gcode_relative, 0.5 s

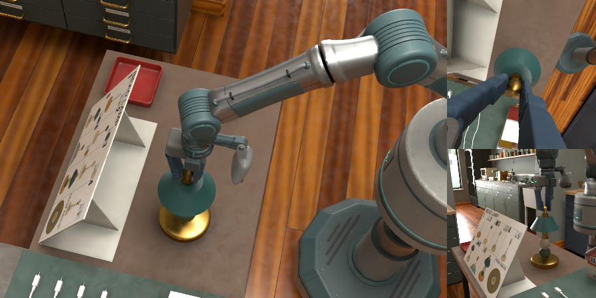R 502 474 1035, -1 1 -100, -91 -42 0, 26. Base. Camera 187 976 2241, 22 -43 -88, -81 -58 8

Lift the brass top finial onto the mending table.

G91 G1 X11.5 Y-6.5 Z0.1 A0.3 B0.0 C61.3 S20.8
